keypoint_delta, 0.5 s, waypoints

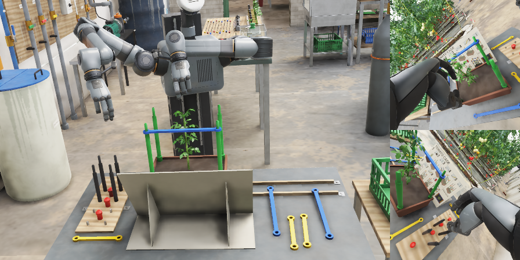R -370 565 1473, 0 100 2, 37 2 -93, 29, tips 17 24 123, 26 70 125, 6 70 124, -13 40 67. L -95 545 1549, 7 100 -3, -11 4 99, 15, tips 17 -25 108, 26 -68 109, 6 -43 74, -13 -40 66. Base. Camera 910, -3 40 91, 100 8 0

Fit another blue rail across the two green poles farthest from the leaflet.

R500500500498500504501500496t500499500i500500500r500500500 L516613549495499510496501501t500500500i500500500m500500500r500500500 B500500500
